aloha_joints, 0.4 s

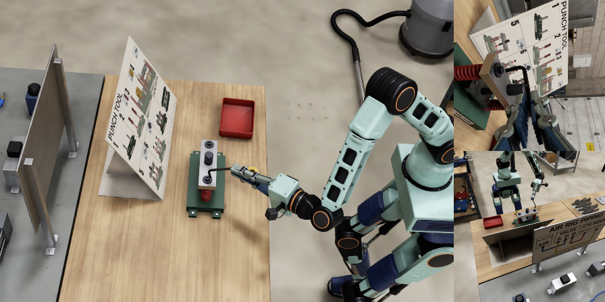R joints -16 40 23 117 73 -85 52, 597 79 1084, 77 -60 -19, 24 0 97, 6. Torso joints 397. Base. Camera 739 1086 2410, -6 -63 -77, -100 0 8
[-0.278, 0.696, 0.406, 2.036, 1.273, -1.487, 0.915, 0.04, 0.397, 0.000, 0.000, 0.000]

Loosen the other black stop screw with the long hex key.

[-0.284, 0.724, 0.393, 2.027, 1.263, -1.502, 0.932, 0.00, 0.397, 0.000, 0.000, 0.000]
